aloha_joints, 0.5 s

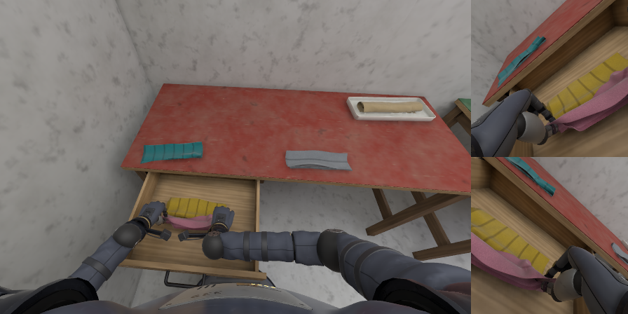R joints 25 7 -92 86 -17 -84 98, 354 61 736, 8 -1 -100, 99 -9 8, 0, tips 15 36 125, 17 51 125, 7 45 63, -10 43 56, -22 42 51. L joints -23 35 -16 105 4 -33 31, 371 285 736, 8 -1 -100, -99 9 -8, 0, tips 15 -36 125, 17 -52 126, 6 -45 63, -10 -43 56, -22 -42 51. Torso joints 793. Base. Head 0 54. Camera 124 0 1496, 58 0 -81, 0 -100 0
[-0.400, 0.616, -0.272, 1.826, 0.077, -0.581, 0.537, 0.00, 0.015, -0.036, 0.125, 0.017, -0.052, 0.126, 0.006, -0.045, 0.063, -0.010, -0.043, 0.056, -0.022, -0.042, 0.051, 0.432, 0.117, -1.599, 1.504, -0.298, -1.465, 1.719, 0.00, 0.015, 0.036, 0.125, 0.017, 0.051, 0.125, 0.007, 0.045, 0.063, -0.010, 0.043, 0.056, -0.022, 0.042, 0.051, 0.793, 0.000, 0.000, 0.000, 0.001, 0.948]

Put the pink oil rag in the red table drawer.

[-0.464, 0.610, -0.265, 1.811, 0.037, -0.528, 0.560, 0.00, 0.018, -0.064, 0.113, 0.021, -0.026, 0.113, 0.006, -0.044, 0.063, -0.010, -0.043, 0.056, -0.021, -0.041, 0.051, 0.381, 0.105, -1.624, 1.478, -0.341, -1.463, 1.755, 0.00, 0.018, 0.064, 0.113, 0.022, 0.023, 0.111, 0.007, 0.044, 0.063, -0.011, 0.043, 0.055, -0.021, 0.041, 0.052, 0.794, 0.000, 0.000, 0.000, -0.001, 0.948]
